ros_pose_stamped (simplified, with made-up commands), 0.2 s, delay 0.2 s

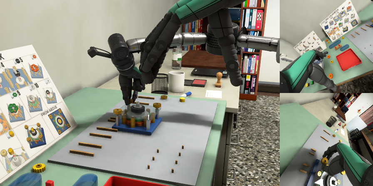R 660 -277 79, -1 1 -100, -19 -98 -1, 20, tips 13 28 124, 24 63 126, 6 62 125, -10 40 58, -22 40 53. L 423 293 307, 0 0 -100, -100 0 0, 96, tips 15 12 123, 21 -106 124, 4 -106 125, -13 -107 122, -28 -104 102. Base. Camera 401 732 408, 21 -94 -28, -98 -22 1
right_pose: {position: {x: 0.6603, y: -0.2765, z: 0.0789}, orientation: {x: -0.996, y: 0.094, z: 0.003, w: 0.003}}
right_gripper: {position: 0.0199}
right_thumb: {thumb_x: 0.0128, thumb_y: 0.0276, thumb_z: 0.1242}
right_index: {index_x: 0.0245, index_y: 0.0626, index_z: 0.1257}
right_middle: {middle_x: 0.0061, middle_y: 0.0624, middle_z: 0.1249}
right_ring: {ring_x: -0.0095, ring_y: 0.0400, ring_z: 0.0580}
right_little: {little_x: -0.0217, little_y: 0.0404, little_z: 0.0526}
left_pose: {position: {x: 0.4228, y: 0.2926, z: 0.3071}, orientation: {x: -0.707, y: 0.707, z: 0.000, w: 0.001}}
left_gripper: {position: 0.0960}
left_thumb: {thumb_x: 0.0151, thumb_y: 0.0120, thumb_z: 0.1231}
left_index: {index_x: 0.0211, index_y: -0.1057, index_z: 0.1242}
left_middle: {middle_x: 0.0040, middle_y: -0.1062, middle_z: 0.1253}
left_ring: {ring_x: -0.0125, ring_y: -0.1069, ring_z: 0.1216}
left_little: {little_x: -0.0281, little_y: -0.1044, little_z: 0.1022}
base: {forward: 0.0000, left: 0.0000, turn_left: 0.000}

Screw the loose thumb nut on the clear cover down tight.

right_pose: {position: {x: 0.6605, y: -0.2773, z: 0.0787}, orientation: {x: -0.992, y: 0.123, z: 0.003, w: 0.001}}
right_gripper: {position: 0.0257}
right_thumb: {thumb_x: 0.0130, thumb_y: 0.0251, thumb_z: 0.1241}
right_index: {index_x: 0.0250, index_y: 0.0660, index_z: 0.1256}
right_middle: {middle_x: 0.0062, middle_y: 0.0670, middle_z: 0.1249}
right_ring: {ring_x: -0.0096, ring_y: 0.0395, ring_z: 0.0590}
right_little: {little_x: -0.0215, little_y: 0.0397, little_z: 0.0538}
left_pose: {position: {x: 0.4230, y: 0.2924, z: 0.3070}, orientation: {x: -0.707, y: 0.707, z: 0.000, w: 0.000}}
